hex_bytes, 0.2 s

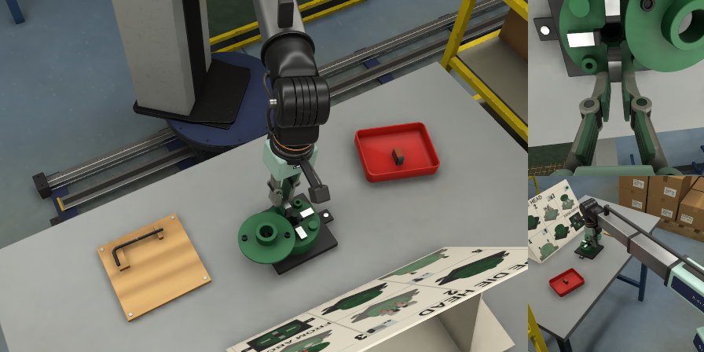R 36 872 556, -9 99 -5, -87 -10 -48, 11. Base. Camera 944, 1 83 56, 100 -1 0

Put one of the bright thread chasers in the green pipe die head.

7FD7EB817833800800FF3800800800
